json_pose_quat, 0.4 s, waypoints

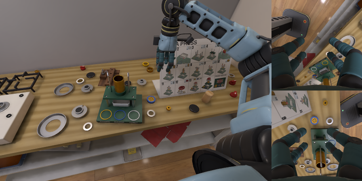R 454 -353 264, 1 0 -100, -86 51 -1, 41, tips 19 -29 131, 19 29 131, -19 28 131, -19 -29 131. L 303 240 317, 0 0 -100, 94 33 0, 49, tips 19 33 131, 19 -33 131, -19 -33 131, -19 33 131. Base. Head -29 46. Camera 124 -39 560, 61 -33 -72, -48 -88 0
{"right": {"position": [0.454, -0.353, 0.264], "rotation": [0.005, -0.493, 0.870, -0.002], "gripper": 0.041, "thumb": [0.019, -0.029, 0.131], "index": [0.019, 0.029, 0.131], "middle": [-0.019, 0.028, 0.131], "ring": [-0.019, -0.029, 0.131]}, "left": {"position": [0.303, 0.240, 0.317], "rotation": [0.000, -0.579, -0.815, 0.001], "gripper": 0.049, "thumb": [0.019, 0.033, 0.131], "index": [0.019, -0.033, 0.131], "middle": [-0.019, -0.033, 0.131], "ring": [-0.019, 0.033, 0.131]}, "base": [0.000, 0.000, 0.000], "head": [-0.499, 0.800]}

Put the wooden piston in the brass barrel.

{"right": {"position": [0.383, -0.502, 0.262], "rotation": [0.001, -0.493, 0.870, -0.002], "middle": [-0.019, 0.029, 0.131]}, "left": {"gripper": 0.050}, "head": [-0.497, 0.800]}
